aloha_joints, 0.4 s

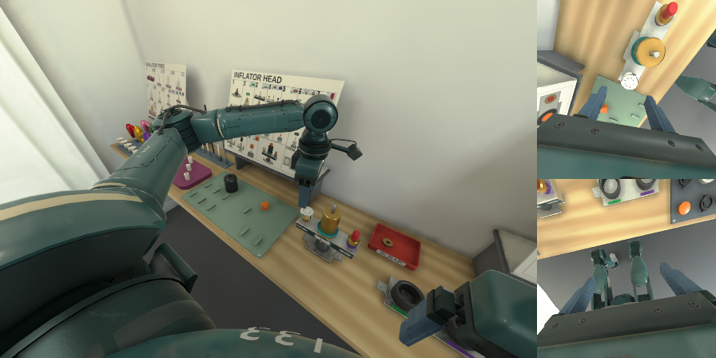R joints 99 33 -70 137 114 -101 108, 243 -99 214, 0 0 -100, 0 -100 0, 110. L joints 92 46 -82 107 94 -98 -16, 441 190 162, 0 -1 -100, -97 -23 0, 66. Torso joints 301. Base. Camera 98 53 478, 63 49 -60, 61 -79 0
[1.610, 0.811, -1.429, 1.860, 1.646, -1.717, -0.285, 0.60, 1.724, 0.582, -1.222, 2.399, 1.983, -1.759, 1.881, 1.00, 0.301, 0.000, 0.000, 0.000]

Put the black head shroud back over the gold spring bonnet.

[1.586, 1.016, -1.407, 1.836, 1.629, -1.735, -0.222, 0.60, 1.725, 0.581, -1.222, 2.399, 1.984, -1.760, 1.881, 1.00, 0.302, 0.000, 0.000, 0.000]
